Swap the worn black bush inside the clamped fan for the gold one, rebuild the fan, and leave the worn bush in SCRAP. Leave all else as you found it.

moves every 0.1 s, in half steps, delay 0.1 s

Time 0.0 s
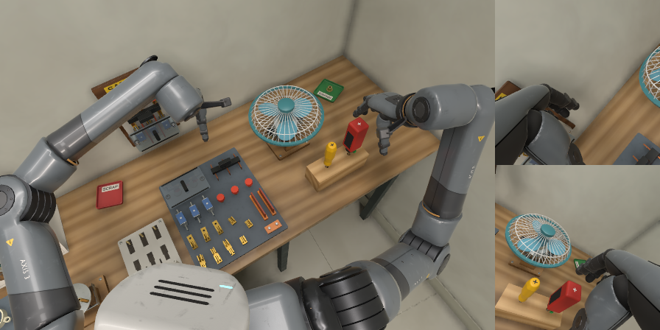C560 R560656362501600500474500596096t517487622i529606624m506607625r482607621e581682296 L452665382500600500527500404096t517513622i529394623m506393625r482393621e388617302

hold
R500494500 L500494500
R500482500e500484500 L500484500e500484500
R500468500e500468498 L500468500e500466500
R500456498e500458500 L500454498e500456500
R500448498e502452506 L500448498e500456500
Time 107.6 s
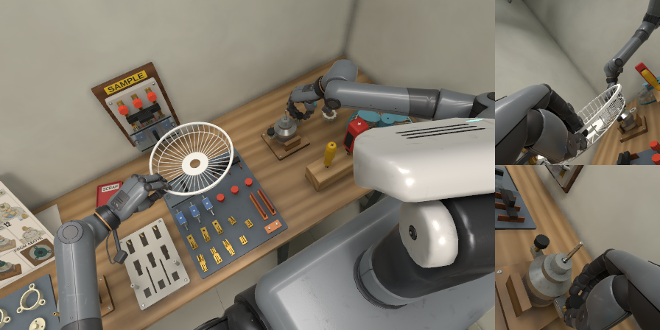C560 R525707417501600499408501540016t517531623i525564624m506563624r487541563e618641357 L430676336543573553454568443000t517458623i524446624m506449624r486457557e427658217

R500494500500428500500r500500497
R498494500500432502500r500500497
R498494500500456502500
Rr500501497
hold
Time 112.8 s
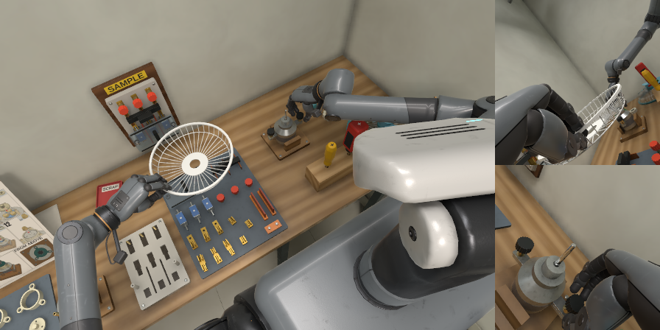C560 R525707418500600500428500569029t517524624i526569624m506569624r487540563e619643355 L430676336543573553454568443000t517458623i524446624m506449624r486457557e427658217

Rr500500502
hold
Rt500503500i500498500m500498500
R500500502t500505500i499492500m500496500
R498502502t500505500i499491500
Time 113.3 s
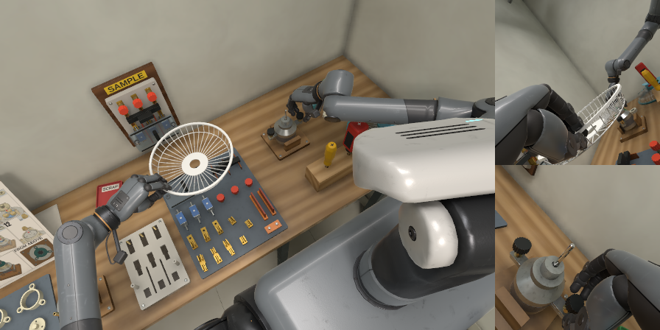C560 R525707418500600500429500571028t517525624i526569624m506569624r487540566e618643355 L430676336543573553454568443000t517458623i524446624m506449624r486457557e427658217

Rt500504500i500496500m500496500
R498500500t500499500m500496500
Ri500501500m500496501
R500498500500498500500t501503499i500499500m500501500
R502494500500492500500t501510498i500496499m500499499r500500499
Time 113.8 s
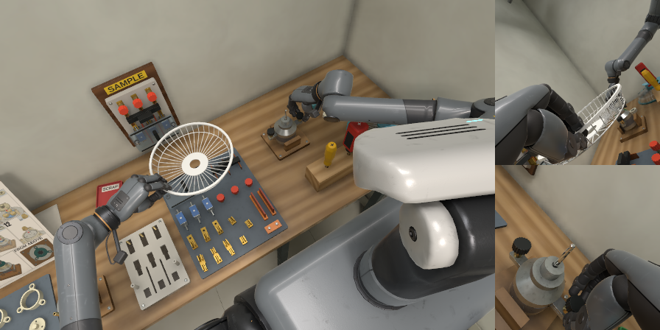C560 R525707418500600500429500571021t516526624i525564625m506563625r487540566e618644355 L430676336543573553454568443000t517458623i524446624m506449624r486457557e427658217

R504490498500482500500t502516496i499493498m500496497r500500497
R502492498500458500500t501516496i499492498m500495498
R502494500500438500500i499491497m500495498r500500497
R502494502500430500500i499490497r500500497
R500496502500428500500m500494498r500500497
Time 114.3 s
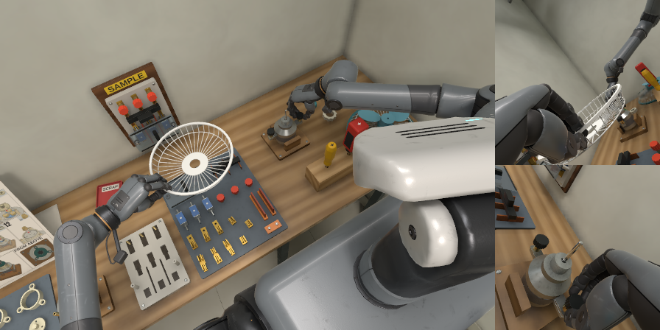C560 R525707418500600500408500540016t517531623i525564625m506563623r487540563e618637358 L430676336543573553454568443000t517458623i524446624m506449624r486457557e427658217

R500494500500428500500r500500497
R500494500500430500500
R500494500498456500500t501514496m500495498r500501497
hold
hold
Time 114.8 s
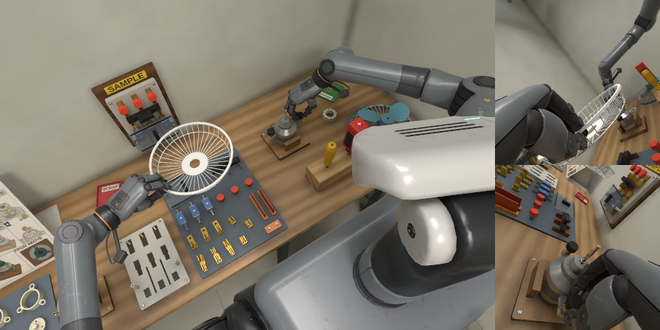C560 R525707418500600500401500488016t517530623i525564625m506562624r487541558e610637364 L429676336543573553454568443000t517458623i524446624m506449624r486457557e427658217

Rr500501499
Rt501511497i499492498m500496499
R500500498t500504499i500497499m500499499
R500504498t500499500i500501500m500501500r500499501
Rt500499500
R502504500500504500500t500498500i500502500m500502500
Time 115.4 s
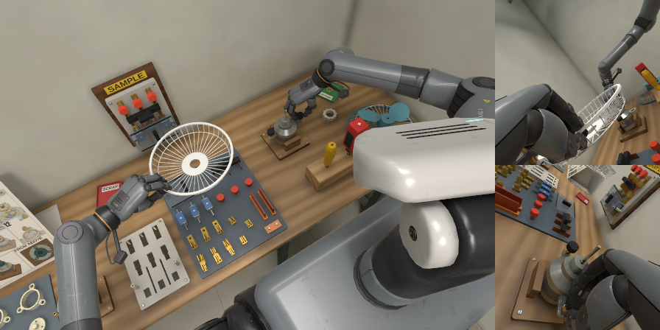C560 R525707418500600500401500488019t517529624i525565625m506563624r487541558e610637364 L430676336543573553454568443000t517458623i524446624m506449624r486457557e427658217

R502504500500530500500t500498500i500503500m500503500
R502502500500556500500t500495500i501505500m500506500r500500501
R502500498502568500500t500496500r500499504
R502500498502570500500m500503501r500499506
R500500498500570500500r500499506
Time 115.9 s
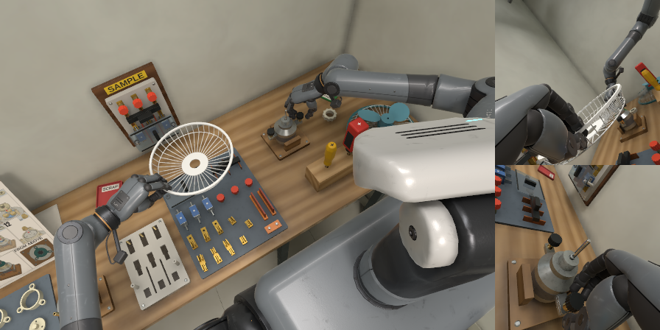C560 R525707418501600500405501530029t517524624i526570625m506569624r487540561e615635361 L430676336543573553454568443000t517458623i524446624m506449624r486457557e427658217

R498500498500564502500r500500504
R496500498500540502500r500501503
hold
hold
hold
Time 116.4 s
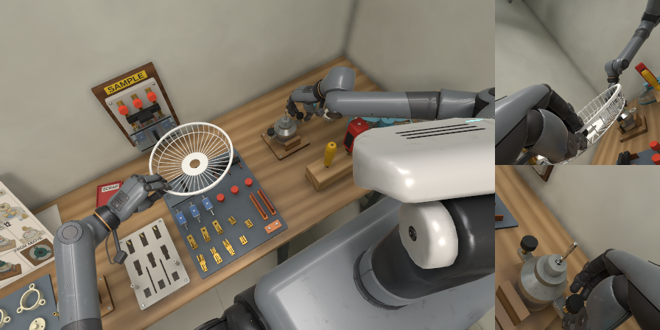C560 R525707418500600500422500563030t517523623i526570625m506570625r487541567e619638357 L430676336543573553454568443000t517458623i524446624m506449624r486457557e427658217

R506500496t500501500i500499500m500499500
R509500489t501506499i500497499m500497499r500500499
R502498478t500502500i500497500m500498500r500499500
R492500471500502500500t500503500
R476502480t500507499i500495499m500493498r500500498
R470502502t501513496i500494498m500489496r500500497
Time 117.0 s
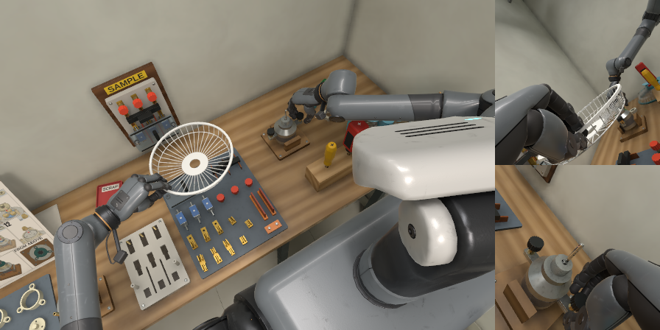C560 R525707414500600500422500563027t517527623i525568625m506572625r487540567e620638356 L430676336543573553454568443000t517458623i524446624m506449624r486457557e427658217

R473502520t501512497i500496499r500500497
R484502533500498500500t500494501i501506502m500502501r500500502
R503500540t499489503i501508503
R525502540t496486503
R544504531t494489502i500501500m500501501
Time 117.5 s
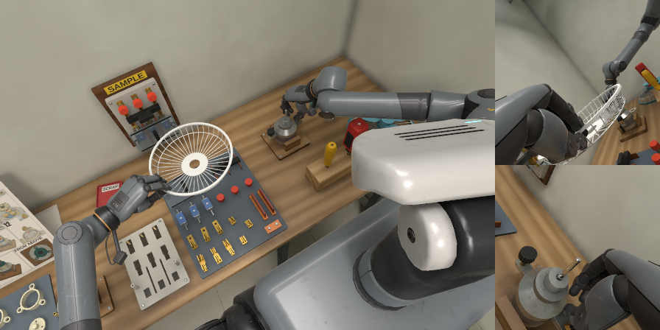C560 R520707419500600500422500563017t523533622i525566625m506566624r487540566e615641359 L429676335543573553454568443000t517458623i524446624m506449624r486457557e427658217

R556506520t491489502
R542506501t486487502 L509498507
R523504484502502496500t482482503 L511496507500502500500
R519506489t481479503 L512496505
R514504499t484484501 L508496503
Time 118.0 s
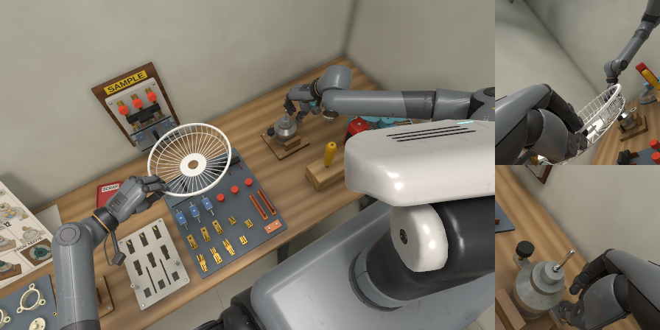C560 R523706418500600500423500563021t525530623i525567625m506567625r487540567e618639358 L429677335543573553454568443000t517458623i524446624m506449624r486457557e427658217

R496500500t497502500 L498498500
R490500499500498500500t504509500i500497500 L492500495502498500500
R490500497i500497500 L493500492
R496498498500498500500t504506499i500499500 L500498494
hold
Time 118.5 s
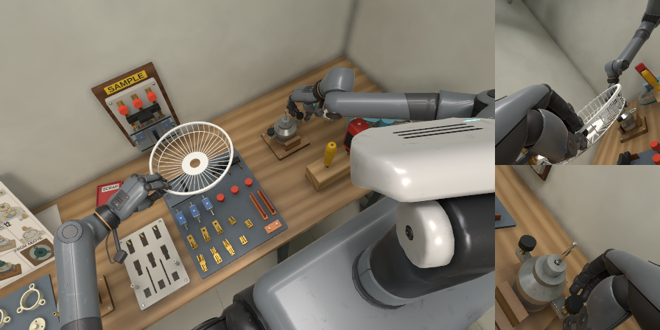C560 R524707418500600500423500563026t515524624i525567625m506567625r487540567e618639357 L429676336543573553454568443000t517458623i524446624m506449624r486457557e427658217

hold
R500500500i500497500m500497500 L500500502
R502502500i500495500m500495500
Ri500499500m500499500 L500500502
R502500500t501506499i500499499m500499499r500500499
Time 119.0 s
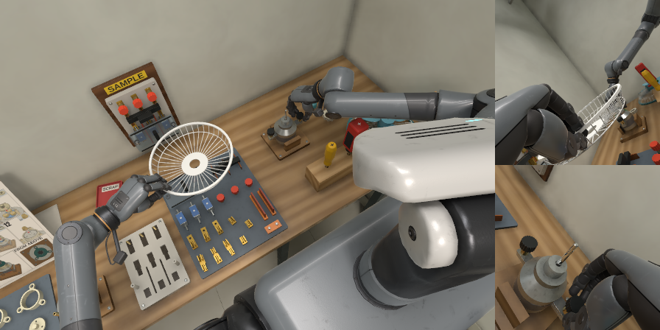C560 R524707418500600500422500563022t517525624i525564625m506564625r487540567e618639357 L429676335543573553454568443000t517458623i524446624m506449624r486457557e427658217

Rt501511497i500497498m500498498r500500497
R500498500t501516496i500494498m500494497
R502492500500492500500r500500497
R502488500500482500500i499494499r500500497
R502490500500458500500i499492498m500495499r500500497e495458518
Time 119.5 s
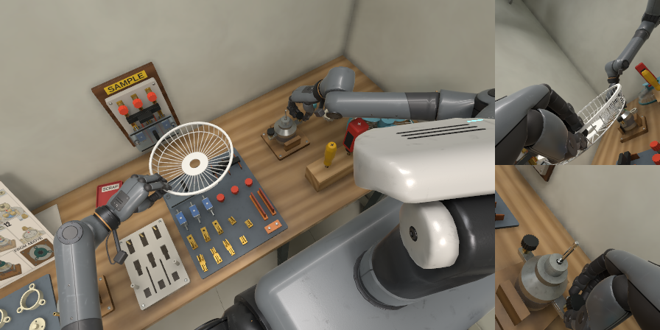C560 R525707418500600500419500559017t517530623i525564624m506562623r487540563e619637358 L429676336543573553454568443000t517458623i524446624m506449624r486457557e427659217

R502492500500438500500t500513496i499491497r500500497
R502492500500428500500i499490497r500500497
R502498500498424498500m500494497 L500500498
R500500500498426500500r500501498
R500500498498452502500
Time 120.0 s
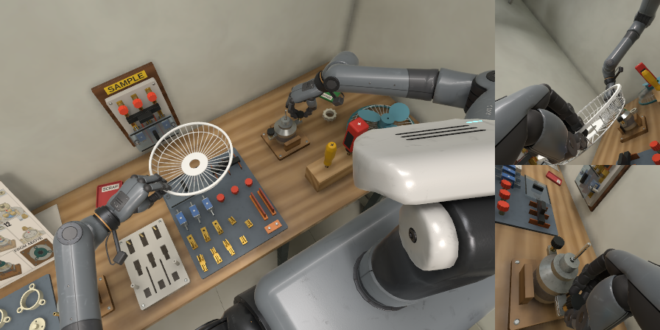C560 R525706418501600501400501509016t516530623i525564624m506562624r487540559e614632363 L429676335543573553454568443000t517458623i524446624m506449624r486457557e427658217

hold
R500500496500496500500t502511497i499493498m500496498r500501499
Rt502509498i500494498m500497499
Rr500501499
R502498500r500501499
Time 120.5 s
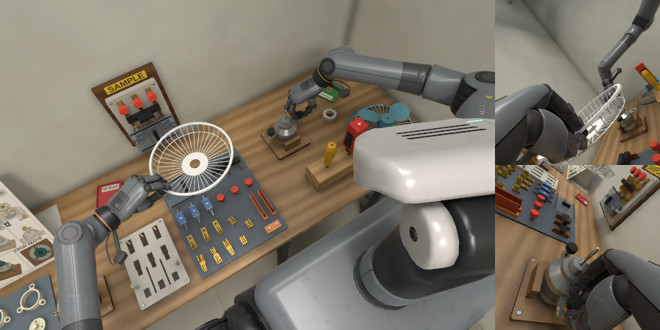C560 R525706418499600500401499488016t517530623i525563624m506562623r487542557e610634365 L430676335543573553454568443000t517458623i524446624m506449624r486457557e427658217

R504482500
R506466500500502498500
R520474498500504498500
R540498499500506500500
R562524497498512500500
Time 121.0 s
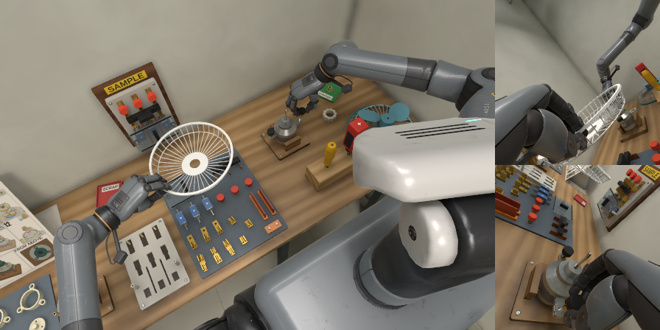C560 R527701418501600501401501489017t517529623i525563624m506562624r486543556e612631364 L429676336543573553454568443000t517458623i524446624m506449624r486457557e427658217

R580544500498516500500
R584558498500518500500
R580564498500518500500
R556562498500514500500
R530556498500508500500
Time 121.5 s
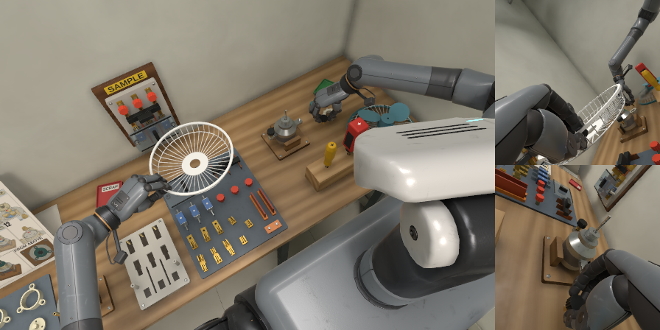C560 R547713417500600500400500504017t517529623i525563624m506562624r486543556e622630357 L430676336543573553454568443000t517458623i524446624m506449624r486457557e427658217

R512544499500504500500e496518498
R504532500e492510505
R500518500e494508502
R500506500
hold
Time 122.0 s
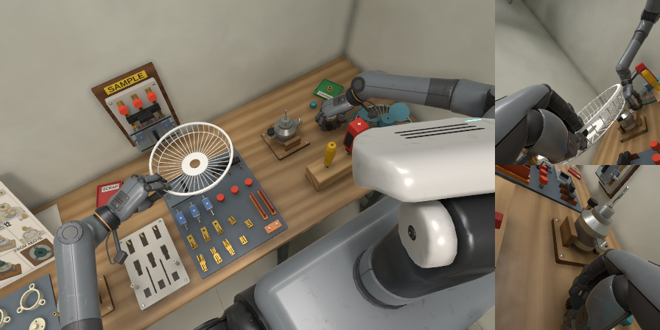C560 R551724417500600500400500508017t517529623i525563624m506562624r486543556e622634356 L429676336543573553454568443000t517458623i524446624m506449624r486457557e427658217

hold
Rt501508498i500496499
R500502500t500506499i500497500m500497499
R500504500t500505499
R500506498t500504499m500498499r500500501
R500506498i500497499r500499502
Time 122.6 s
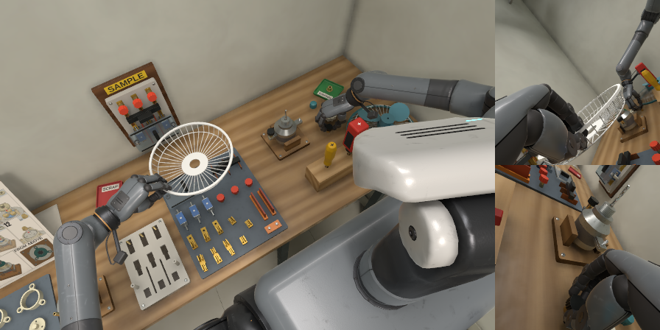C560 R551725417500600500400500508017t517529623i525563625m506562624r486543556e622635356 L429676336543573553454568443000t517458623i524446624m506449624r486457557e428658217

R500508500t500504499i500498499
R500498500r500499502
Rt501505499m500499500
hold
hold
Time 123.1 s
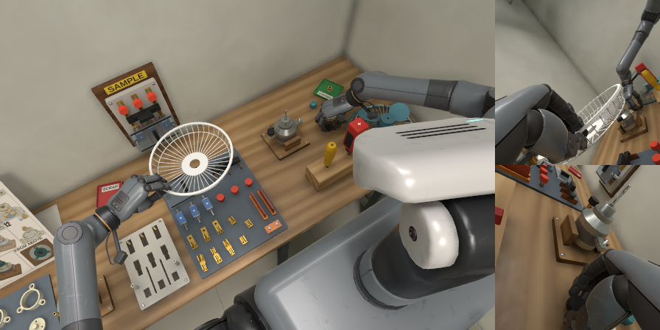C560 R551725417500600500400500508018t517528623i525563624m506562624r487542559e622635356 L430676336543573553454568443000t517458623i524446624m506449624r486457557e428658217

hold
hold
R500502500t500502500i500499500m500499500
Rt499500500i500499500m500499500
Rt500499500i500501500m500501500
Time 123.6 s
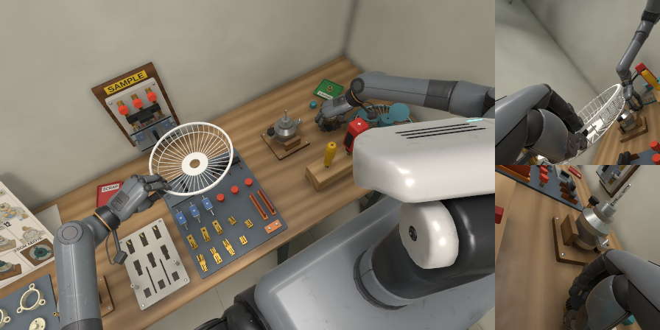C560 R551725417500600500400500508018t517528623i525563624m506563624r487542559e622635356 L430676336543573553454568443000t517458623i524446624m506449624r486457557e427658217

Rt500498500i500502500m500502500
Rt500498500i500503500m500503500
R500498500t500497500i500503500m500503500
R500478500t500492500i501509500m500510500r500499503
R500452498t500488500i501513500m500514500r500499505
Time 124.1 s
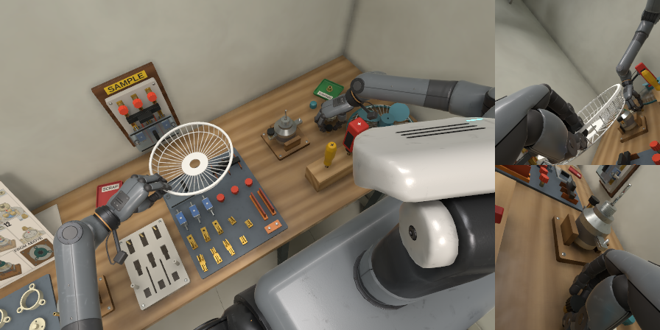C560 R551725417500600500400500508025t517525624i525567624m506566624r487542559e622635356 L430676336543573553454568443000t517458623i524446624m506449624r486457557e427658217

R500430496t500491500r500499505
R498416494r500500504
R493414486t500498500r500500503
R488420479
R482434469
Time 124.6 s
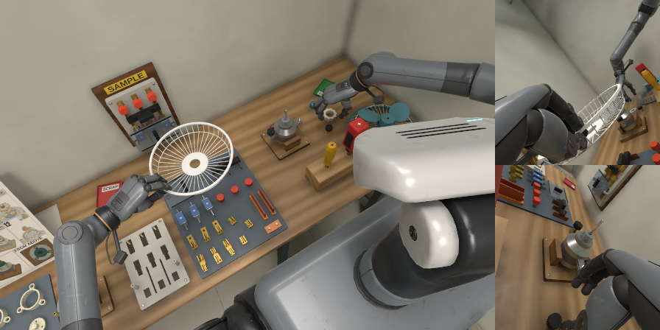C560 R550704415500600500400500508048t517514624i526579624m506579624r487541566e627623354 L430676336543573553454568443000t517458623i524446624m506449624r486457557e428658217

R475446460
R470466450
R464478443500502500500
R453492435500508500500
R447500436500514500500
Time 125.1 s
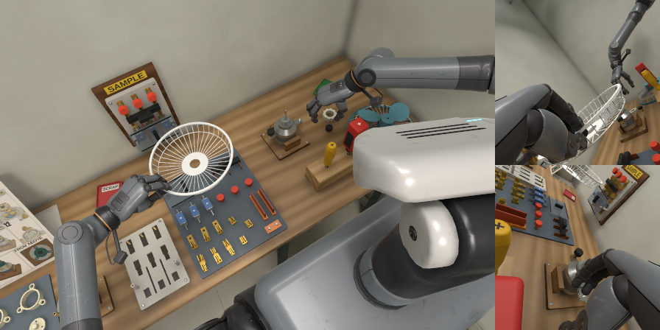C560 R542693402501600500400501509049t517514624i526579624m506579624r487541566e630612351 L430676336543573553454568443000t517458623i524446624m506449624r486457557e428658217

R438502451500518500500
R433500467500522502500
R433500485500524502500e480548522
R432500503500526502500
R431500517500528500500
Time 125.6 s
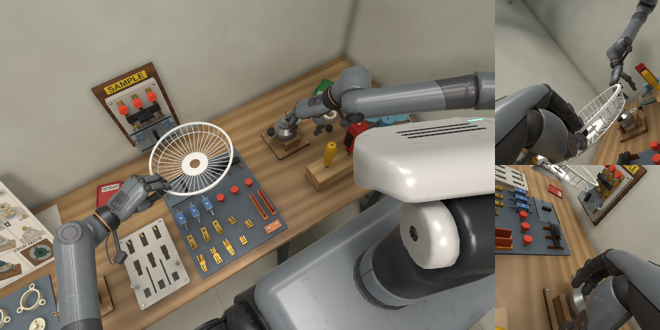C560 R524694392501600500404501528049t517514624i526579624m506579624r487541566e628618353 L430676336543573553454568443000t517458623i524446624m506449624r486457557e428658217

R428502528500530500500
R421504538502532500500
R419510542502532500500
R434520533502526500500
R457528521502516502500
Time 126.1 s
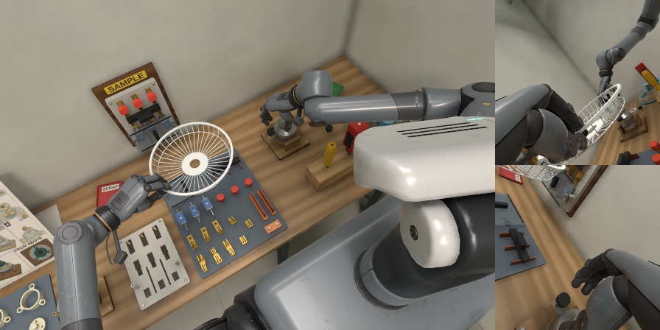C560 R503695401501600500416501554049t517514624i526579624m506579624r487541566e612639362 L429676336543573553454568443000t517458623i524446624m506449624r486457557e428658217

R483520509500508502500
R498506504
R502500502
hold
R500502500t500504500i500497500m500498500
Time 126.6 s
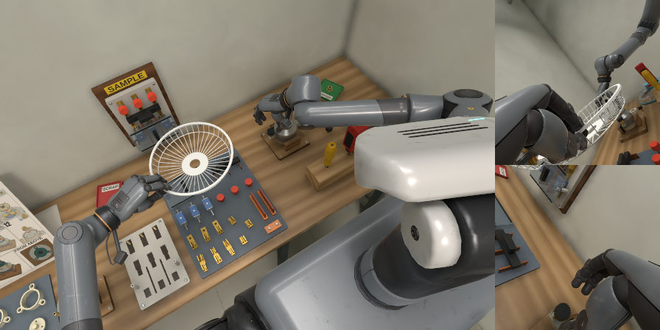C560 R500699403500600500419500559049t517514624i526579624m506579624r487541566e605645363 L430676336543573553454568443000t517458623i524446624m506449624r486457557e428658217

R500516500t500509500i499492500m500492500
R502532500t500502500i500499500m500498501
R502538500t500505499i500498500m500499500r500500499
R502536500t500501500i500498500m500498500r500500501
R500520500t500504500i500495500m500495500
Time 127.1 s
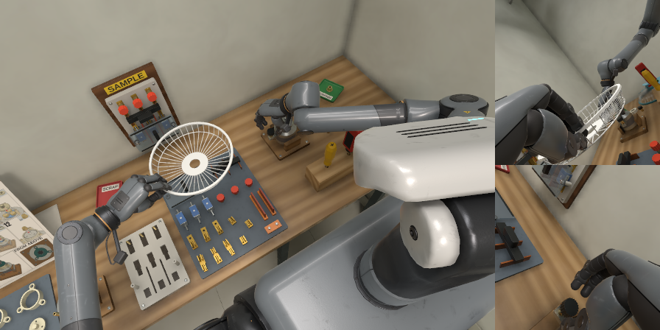C560 R500706403500600500419500559038t517521623i526574624m506575624r487541566e605648362 L430676336543573553454568443000t517458623i524446624m506449624r486457557e428658217

R500506500t500503500i500496500r500500501
Rt500504500i500496500m500496500
Ri500499500m500499500r500500499
Rt500501500i500499500m500498500
Rt500501500i500499500
Rt500501500m500498500
R500500500t500507500i499493500m500493500
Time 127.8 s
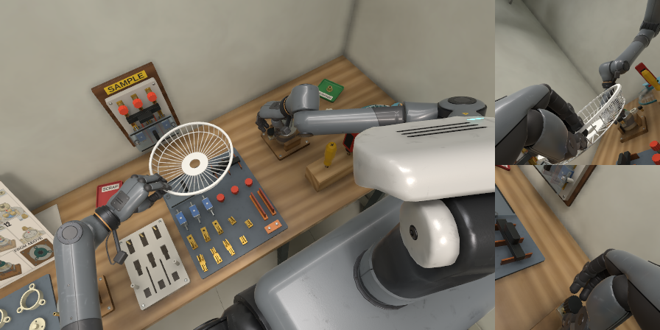C560 R500707403500600500419500559028t517525623i526569624m506569624r487541566e605649361 L430676336543573553454568443000t517458623i524446624m506449624r486457557e428658217

R500502500t500506500i499494500m500495500
Rt501510498i500496499m500496499r500500499
R500502500t502520493i500494497m500494496r500500497
Rt503529488i499489495m500489494
R498500502500498500500t503526489i499488496r500500497
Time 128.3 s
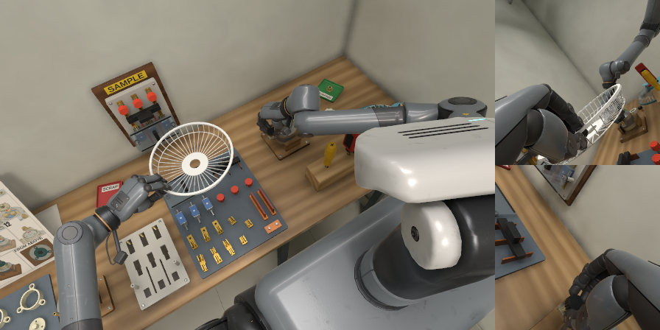C560 R500708403500600500419500559016t517530623i525564624m506562623r487541564e605649361 L430676335543573553454568443000t517458623i524446624m506449624r486457557e428658217

R498498502502486500500t503527490i499486496m500489496r500500497
R498498502502472500500
R498500502500464500500r500500497
R498500502500462500500t503527489 Lt511454467m500528478
R498500500500462500500r500501497
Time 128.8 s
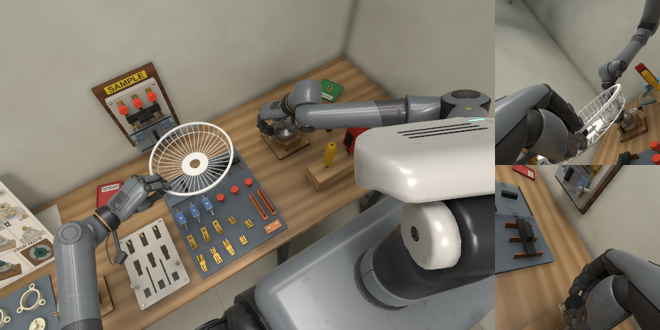C560 R500708403500600500409500540015t517531623i525563624m506562623r487541560e605645363 L430676335543573553454568443000t517458623i524446624m506449624r486457557e428658217

R498500500500464500500
R500500500500464500500
R498500500498466500500r500501498
R498500500498478500500
R498500500500492500500e494490506
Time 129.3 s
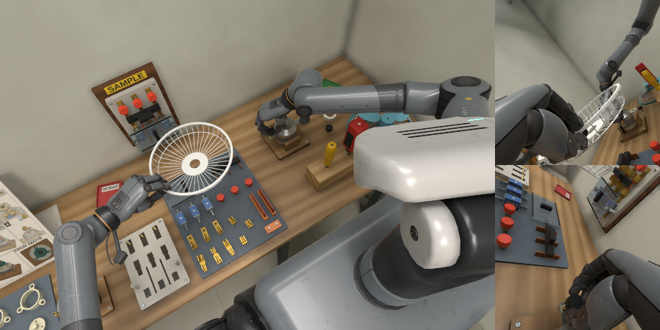C560 R500708403500600500400500510015t517531623i525563624m506562623r487542557e603639367 L430676335543573553454568443000t518458623i524446624m506449624r486457557e428658217

hold
hold
R506500498500510500500t503521493i499490497m500492497
R513500491500522500500t501507498i500496499m500497499
R514500475500526498500t500499500i500501500m500500499
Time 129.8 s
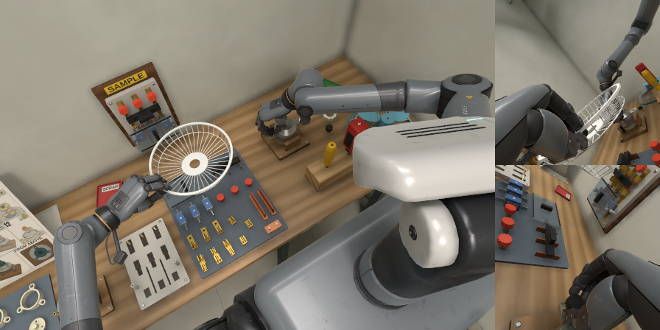C560 R500707403499600500401499514016t516532623i525564624m506563624r486542556e603638367 L429676336543573553454568443000t518458623i524446624m506449624r486457557e428658217

R507500459500526498500t501497500m500499499
R487502463498526500500t501496501i500500499m500497499
R473502486498528500500
R469500516500528500500t500498500i500499500m500495498 L502498500
R475502536500526500500t500498500i500500501r500499503 L498500502
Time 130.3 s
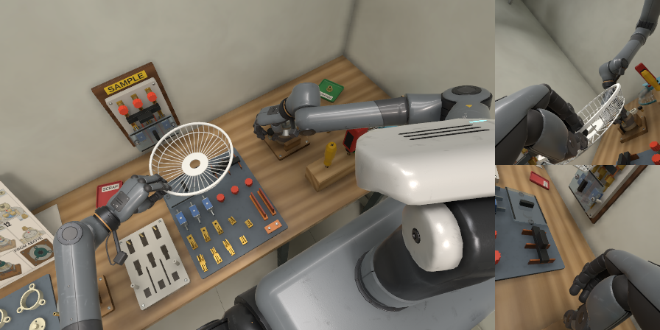C560 R497707398500600500408500538020t517529623i525565624m506565624r486542556e605643364 L430676335543573553454568443000t518458623i524446624m506449624r486457557e428658217

R495502542500526500500i500501501m500501500r500499505 Lt509454468
R517500543502524500500m500502501r500499505 L500500500
R537500535502520500500t495504500r500499504
R548502526502516498500t492506500
R541502507t491510499
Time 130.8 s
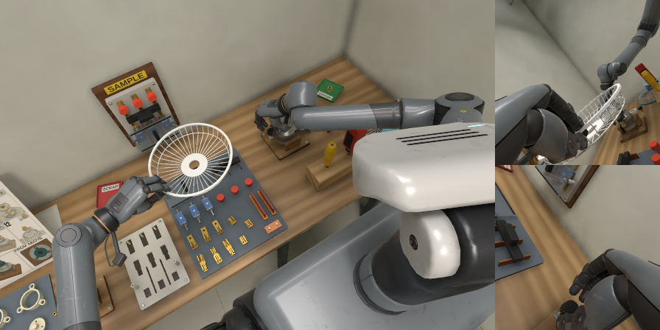C560 R500707406500600500418500558028t520521624i525566625m506566624r487541562e603647363 L429676335543573554454569443000t517458623i524446624m506449624r486457557e428658217

R526502478t497504499r500500502
R513500461
R498502452500500500500t499497500
R482504453t501498500i499490498
R471504462i499485497
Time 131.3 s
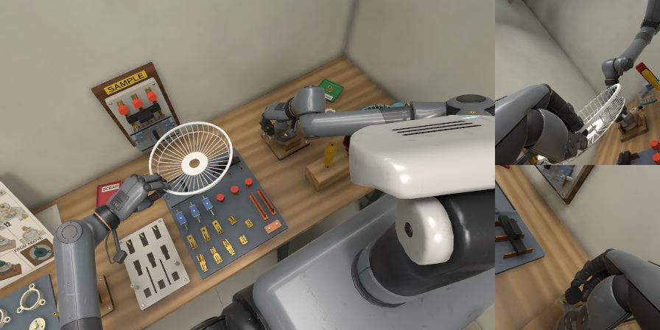C560 R503707401500600502420499560030t515527623i526577626m506570625r487541564e608647360 L429676336543573553454568443000t517458623i524446624m506449624r486457557e427658217

R460504469i499484497
R459502491m500490498e465508515 L497498492
R471498518i500501501m500491498
R489500537i500504501m500498499r500500501
R509502541m500501500r500500502
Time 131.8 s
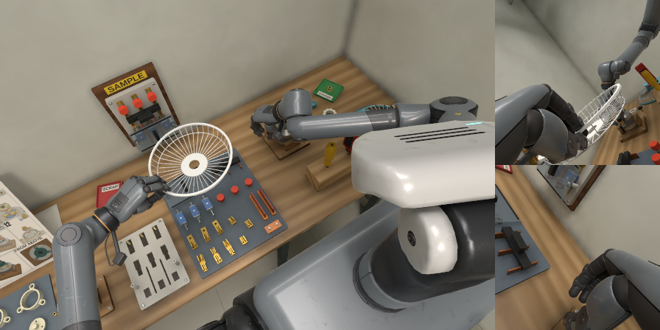C560 R494707401500600500419500559020t516527623i525563624m506564624r487541564e601650363 L429676335543573553454568443000t517458623i524446624m506449624r486457557e428658217

R523500538
R539502533m500502501
R548502524t492504500
R547502508t488508499i500501500 L505500510
R533504481t495506499
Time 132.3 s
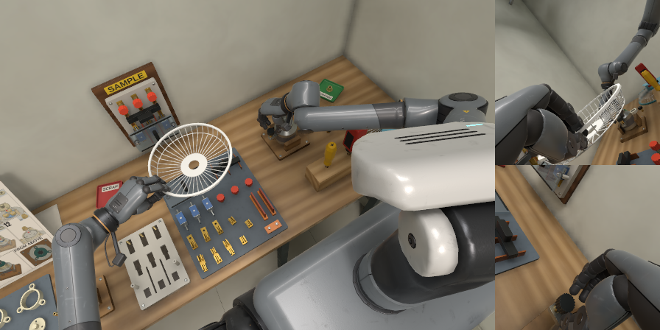C560 R502707407500600500420500559025t518525624i525566624m506567625r487541566e604647363 L429676335543573553454568443000t517458623i524446624m506449624r486457557e428658216

R513500463t499501500 L500500498
R498502452i500497500 L497498492
R482502449t501498500i499492499
R471502462i499486499
R460504473i499484498m500494498
